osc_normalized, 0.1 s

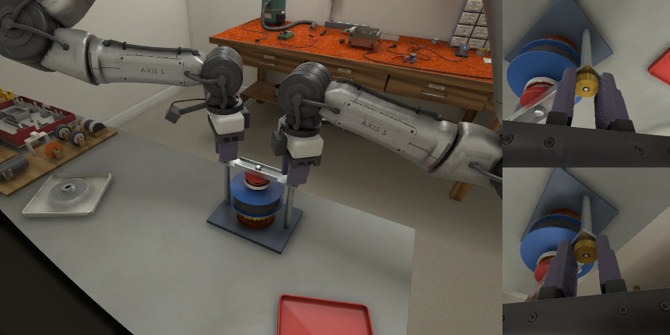R 119 -54 171, 0 0 -100, -52 -85 0, 23. L 85 99 170, 0 0 -100, 61 79 0, 23. Base. Camera 494 321 531, -62 -50 -61, -64 77 2

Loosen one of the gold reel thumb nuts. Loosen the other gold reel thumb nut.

[0.000, 0.000, 0.000, 0.000, 0.000, 0.333, 1.00, 0.002, 0.003, 0.001, 0.000, 0.001, 0.332, 1.00, 0.000, 0.000, 0.000]
